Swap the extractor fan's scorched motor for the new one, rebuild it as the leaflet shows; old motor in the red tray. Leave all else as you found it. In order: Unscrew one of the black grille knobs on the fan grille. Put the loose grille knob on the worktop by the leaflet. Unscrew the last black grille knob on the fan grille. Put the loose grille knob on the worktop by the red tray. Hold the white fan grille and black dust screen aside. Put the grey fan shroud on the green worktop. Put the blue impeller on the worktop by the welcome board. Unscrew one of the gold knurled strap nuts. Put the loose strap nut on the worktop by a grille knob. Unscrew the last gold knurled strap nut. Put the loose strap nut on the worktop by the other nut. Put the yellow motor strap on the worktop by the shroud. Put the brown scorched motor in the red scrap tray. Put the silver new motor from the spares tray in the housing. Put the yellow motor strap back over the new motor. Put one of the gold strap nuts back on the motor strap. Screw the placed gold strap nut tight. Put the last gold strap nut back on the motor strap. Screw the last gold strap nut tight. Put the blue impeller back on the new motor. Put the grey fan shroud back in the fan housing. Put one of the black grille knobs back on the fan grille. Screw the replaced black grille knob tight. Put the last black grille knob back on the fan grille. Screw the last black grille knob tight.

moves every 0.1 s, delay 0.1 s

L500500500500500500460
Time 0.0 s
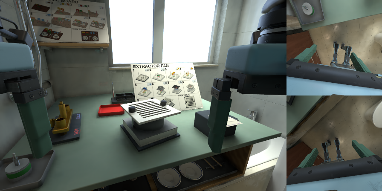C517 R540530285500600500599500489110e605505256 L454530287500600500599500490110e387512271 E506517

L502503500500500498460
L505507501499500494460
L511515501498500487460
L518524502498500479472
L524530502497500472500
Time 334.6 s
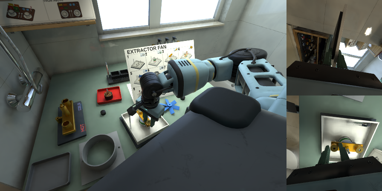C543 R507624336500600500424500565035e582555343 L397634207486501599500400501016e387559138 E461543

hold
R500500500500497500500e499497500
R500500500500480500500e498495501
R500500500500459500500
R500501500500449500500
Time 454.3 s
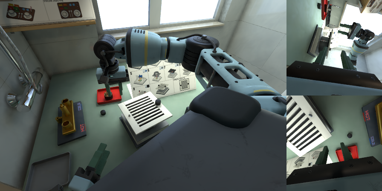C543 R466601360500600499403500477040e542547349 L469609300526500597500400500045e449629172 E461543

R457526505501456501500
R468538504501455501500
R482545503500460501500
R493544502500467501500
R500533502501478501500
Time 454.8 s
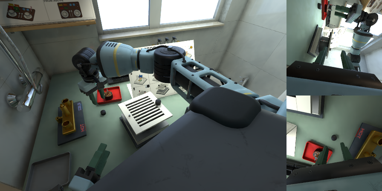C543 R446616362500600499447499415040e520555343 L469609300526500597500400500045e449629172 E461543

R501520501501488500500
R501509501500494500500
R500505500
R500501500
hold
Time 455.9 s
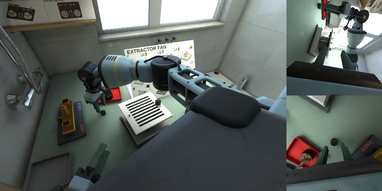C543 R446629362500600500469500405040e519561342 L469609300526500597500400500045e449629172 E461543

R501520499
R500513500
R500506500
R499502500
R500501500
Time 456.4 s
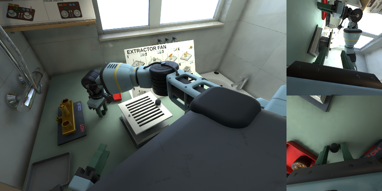C543 R447637362500600500469500405040e519565340 L469609300526500597500400500045e449629172 E461543

hold
R500500500501500500460
hold
R500500500500500500500
hold
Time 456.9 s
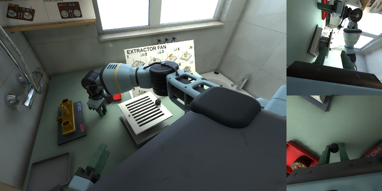C543 R447637362500600500469500405026e519565340 L469609300526500597500400500045e449629172 E461543

hold
hold
R500494499500498500500
R500487500500493500500
R500478501500480500500
R500473500500466500500
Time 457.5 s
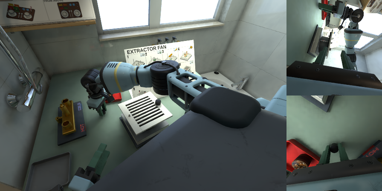C543 R447635361500600500473500404025e519564341 L469609300526500597500400500045e449629172 E461543

R501468499500457500500
R503467498499453500500
R507468496499451500500
R510472494500450500500
R513474491500450500500
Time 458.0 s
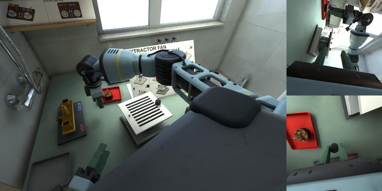C543 R448619361500600500548500412025e523556344 L469609300526500597500400500045e449629172 E461543

R517478489500451500500
R521481487500451500500
R524484484499451499500e525488506
R526487482499451499500
R528489481500451500500
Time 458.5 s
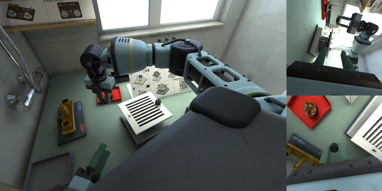C543 R458607354500600500599501486025e535549348 L469609300526500597500400500045e449629172 E461543

R530491480500450500500
R530490480499451500500
R530490480499451499500
R529490480500451499500
R528491481500454500500e525494499
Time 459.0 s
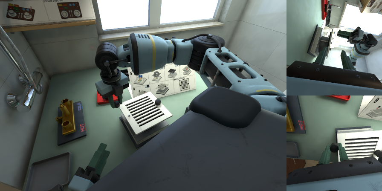C543 R474601343499600500571500571025e551547350 L469609300526500597500400500045e448629172 E461543

R525492483500459500500e523494499
R518495488500471500500e515496499
R510497493499483499500
R504498497499491499500
R501499499
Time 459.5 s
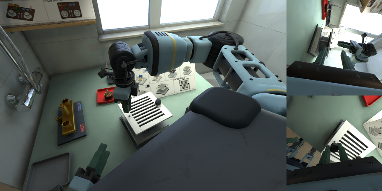C543 R485598336500600500515500599025e561544349 L469609300526500597500400500045e449629172 E461543

hold
R500500500
hold
hold
R500506500
R501513500
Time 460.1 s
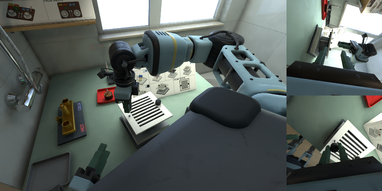C543 R485598335500600500512500599025e561544349 L469609300526500597500400500045e449629172 E461543

R501518501
R501518501
R500516500
R500511500
R500509500
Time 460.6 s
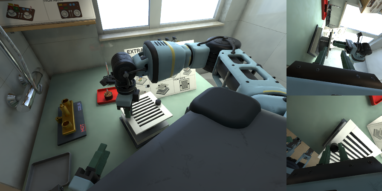C543 R486606335500600500512500599025e562548349 L469609300526500597500400500045e449629172 E461543

R500508500
R500505500
hold
hold
R500502500500522500500
R500502500500544500500
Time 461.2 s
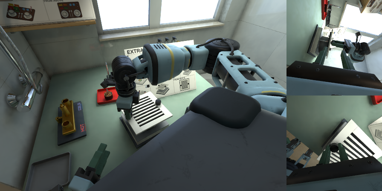C543 R486608336500600500512500599025e561549349 L469609300526500597500400500045e449629172 E461543

R500502500500553500500e501500499
R500502500500555500500
R500502500500555500500
R500502500500555500500
R500502500500554500500
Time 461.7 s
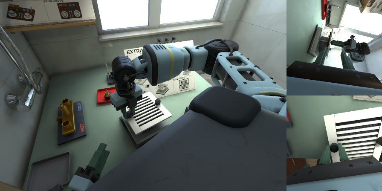C543 R485609336500600500586500550025e561550349 L469609300526500597500400500045e448629173 E461543

R500502499500554500500e499500501
R500502499500554500500
R500502499500555500500
R499502499500554500500
R499502500499554500500e499501499
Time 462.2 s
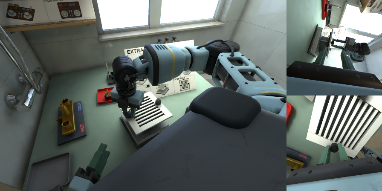C543 R486608336500600500589501454025e562551349 L469609300526500597500400500045e449629172 E461543

R499502500499555500500
R499502500500555500500
R499502500500555500500
R499502500500554500500e499501500
R499502500500554500500
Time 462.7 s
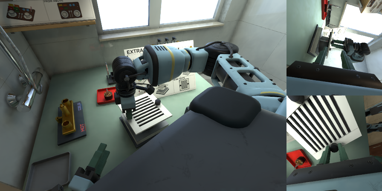C543 R486609336500600500509500400025e562552349 L469609300526500597500400500045e448629172 E461543

R499502500499554500500
R499502500499554500500
R499502501500555500500e499500500
R499502501500555500500
R499502501500555500500
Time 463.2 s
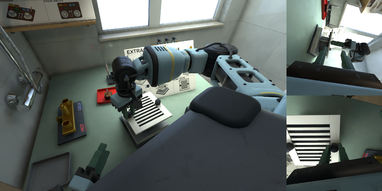C543 R486609336500600500421500439025e561553349 L469609300526500597500400500045e448629173 E461543

R499502501500555500500
R499502501500555500500
R499502501500555500500e500500500
R500502501500551500500
R500502501500532500500
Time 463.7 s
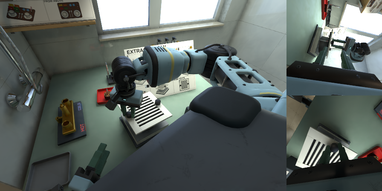C543 R485609336500600500406500534025e561554349 L469609300526500597500400500045e448629173 E461543

R500502501500512500500
hold
hold
R500502501500500500514
hold
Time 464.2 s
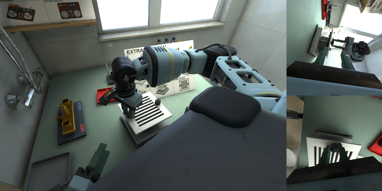C543 R485609336500600500420500560025e561554349 L469609300526500597500400500045e448629173 E461543

hold
hold
R500499500500496500500
R500499500500477500500
R500500500500458500500
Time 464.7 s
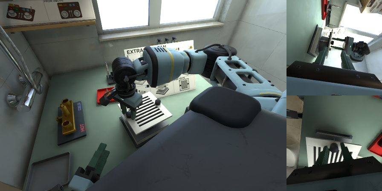C543 R485609336500600500419500558039e562554349 L469609300526500597500400500045e448629172 E461543

R500500500500448500500
R500500500500446500500e500496501
R500500499500445500500
R500500500500446500500
R500500500500446500500
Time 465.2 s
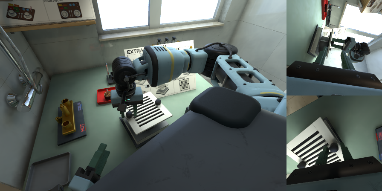C543 R486609336500600500404500472039e562553349 L469609300526500597500400500045e449629172 E461543

R500501500500445500500
R500500500500446500500e500496500
R500500500500446500500
R500500500500446500500
R500501500499446500500
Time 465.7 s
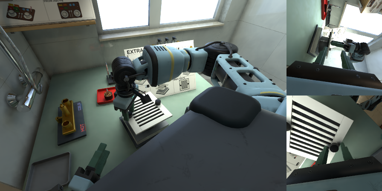C543 R486609336500600501472501404039e561552349 L469609300526500597500400500045e449629172 E461543

R500500500499446500500
R500500500500446501500e500496500
R500500500500446501500
R500499500500446500500
R500500500500446500500
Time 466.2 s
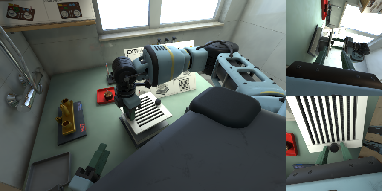C543 R486609336499600500567500426039e562551349 L469609300526500597500400500045e449629172 E461543

R500500500500446500500
R500501500500446500500e500497500
R500501500500446500500
R500500500500446500500
R500500500500445500500
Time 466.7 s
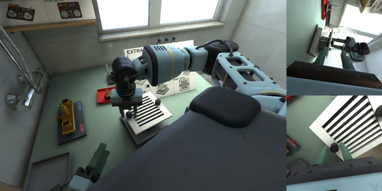C543 R485609336500600500599500516039e561551349 L469609300526500597500400500045e448629172 E461543

R500500500500446500500
R500500500500446500500e500496501
R500500500500446500500
R500499500500449500500
R500499500500468500500
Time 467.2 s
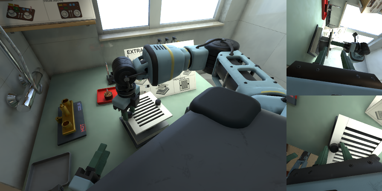C543 R486609336500600500539500592039e562550349 L469609300526501597500400500045e449629172 E461543

R500500500500488500500
R500501500
R500501500500500500460
hold
R500500500
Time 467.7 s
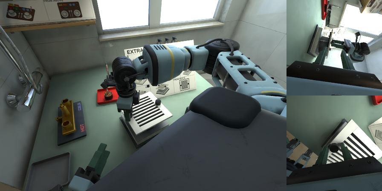C543 R486609336500600500511500599034e562550349 L469609300526500597500400500045e449629172 E461543

hold
R500500500500504500500
R500500500500523500500
R500500500500543500500
R500500500500552500500e500499500
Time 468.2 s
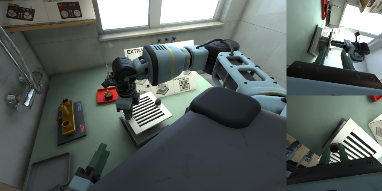C543 R486609336500600500525500597026e562550349 L469609300526500597500400500045e449629172 E461543

R500500500500553500500
R500500500500554500500
R500500500500554500500
R500500500500555500500e500500500
R500500500500554500500
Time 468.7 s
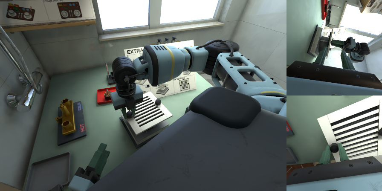C543 R486609336500600500595500532026e562551349 L469609300526500597500400500045e449629172 E461543

R500499500500554500500
R499499500500555500500
R499499500500554500500e499499500
R499499500500554500500
R499499500500554500500
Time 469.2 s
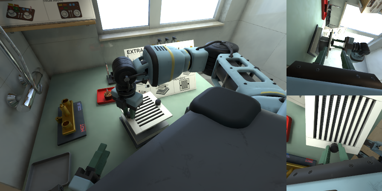C543 R486609336500600500578500437026e561551349 L469609300526500597500400500045e449629172 E461543

R499499500500554500500
R499499500500554500500
R499499500500554500500e500499500
R499499500500554500500
R499499500500554500500
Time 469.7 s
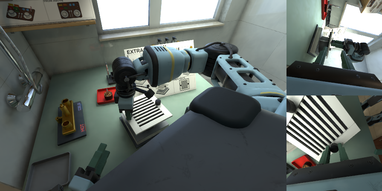C543 R486609336500600500489500401026e562552349 L469609300526500597500400500045e449629172 E461543

R499499500500554500500
R499499500500554500500e500499500
R499499500500554500500
R499499501500554500500
R499499501500554500500
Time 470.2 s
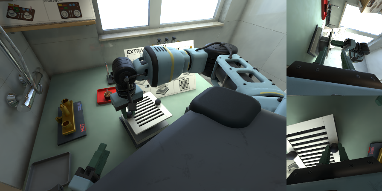C543 R486610336500600500410500457026e562553349 L469609300526500597500400500045e448629172 E461543

R499499501500554500500
R499499501500554500500e500499500
R500499501500551500500
R500499501500533500500
hold
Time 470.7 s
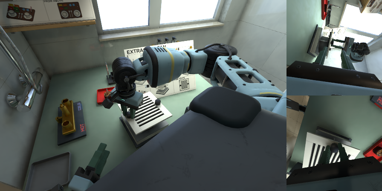C543 R485610336499600500414499551026e562554349 L469609300526500597500400500045e448629173 E461543

hold
hold
R500499501500500500514
hold
hold
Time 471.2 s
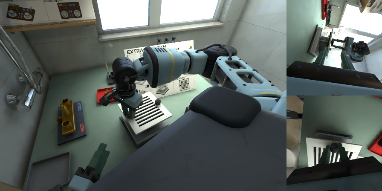C543 R485610336499600500420499560032e562554349 L469609300526500597500400500045e448629172 E461543

hold
R500500499500488499500
R500500499500466500500
R500500500500451500500
R500500500500447500500e500496501
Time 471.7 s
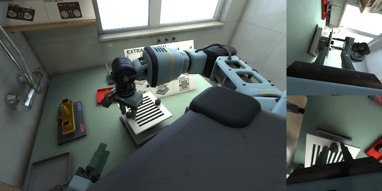C543 R485609336500600500408500540040e562554349 L469609300526500597500400500045e449629172 E461543

R500500500500446500500
R500500500500446500500
R500500500500446500500
R500500500500446500500
R500500500500446500500e501496500
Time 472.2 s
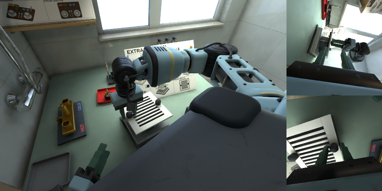C543 R486609336500600500417500445040e561553349 L469609300526500597500400500045e449629172 E461543

R500500500500446501500
R500500500500446501500
R500500500500445500500
R500499500500446500500
R500499500500447500500e499496501
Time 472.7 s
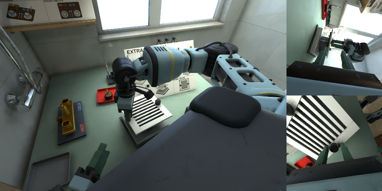C543 R485610336500600500503500400040e562552349 L469609300526500597500400500045e448629172 E461543

R500500500500446500500
R500500500500446500500
R500500500500446500500
R500500500500446500500
R500500500500445500500e500496500
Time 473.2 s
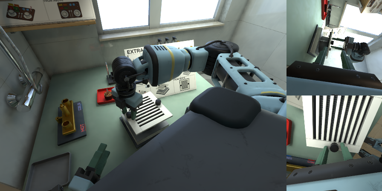C543 R486609336500600500585500448040e562551349 L469609300526500597500400500045e449629172 E461543

R500500500500446500500
R500500500500446500500
R500500500500446500500
R500500500500446500500
R500500500500446500500e500497500
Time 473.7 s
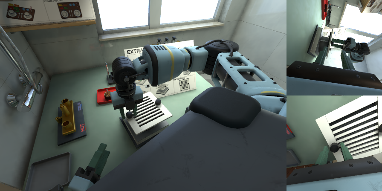C543 R486609336500600500589500545040e562550349 L469609300526500597500400500045e449629172 E461543

R500500500500446500500
R500499500500446500500
R500501500500458500500
R500500500500480500500
R500500500
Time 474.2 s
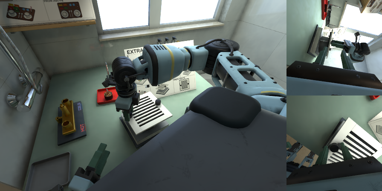C543 R486609336500600500516500599040e562550349 L469609300526500597500400500045e449629172 E461543

hold
R500500500500500500460
hold
hold
hold
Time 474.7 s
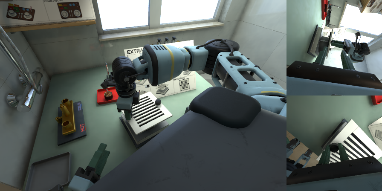C543 R486609336500600500511500599026e561550349 L469609300526500597500400500045e449629172 E461543

R500500500500512500500
R500500500500533500500e500498500
R500500500500549500500
R500500500500553500500
R500500500500554500500
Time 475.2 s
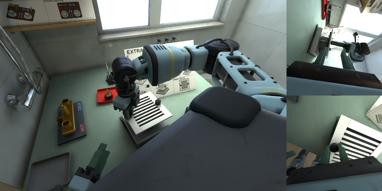C543 R486609336500600500551500586025e561550349 L469609300526500597500400500045e449629172 E461543

R500500500500554500500e500500500
R500500500500555500500
R500500500500554500500
R500500500500554500500
R499500500500554500500e500499500
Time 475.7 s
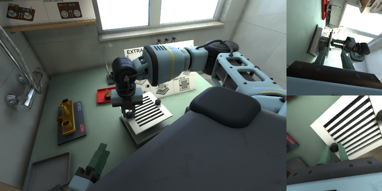C543 R486609336500600500600500503025e562551349 L469609300526500597500400500045e449629172 E461543

R499500500500554500500
R499500500500555500500
R499500500500554500500
R499500500500554500500
R499500500500555500500e500499501
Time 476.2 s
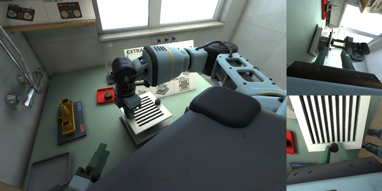C543 R485609336500600500556500417025e561552349 L469609300526500597500400500045e448629172 E461543

R499500500500555500500
R499500500500554500500
R499500500500554500500
R499500500500554500500
R499500500500555500500e500499500
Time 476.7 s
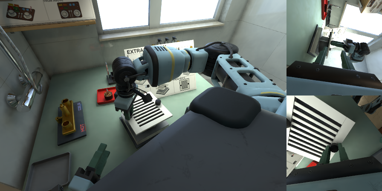C543 R486609336500600500460500408025e562552349 L469609300526500597500400500045e449629172 E461543

R499500500500554500500
R499500501500555500500
R499499501500554500500
R499499501500554500500
R499499501500554500500e499499500
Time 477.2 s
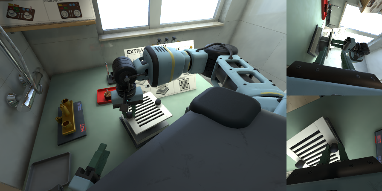C543 R486609336500600500401500485025e562553349 L469609300526500597500400500045e449629172 E461543

R499499501500554500500
R500499501500542499500
R500499501500521499500
R500499501500506500500
hold
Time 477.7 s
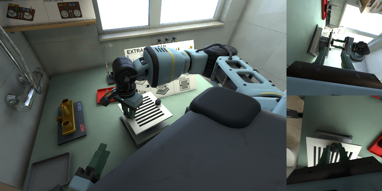C543 R486609336500600500419499559025e562554349 L469609300526500597500400500045e449629172 E461543

hold
R500499501500500500514
hold
hold
hold
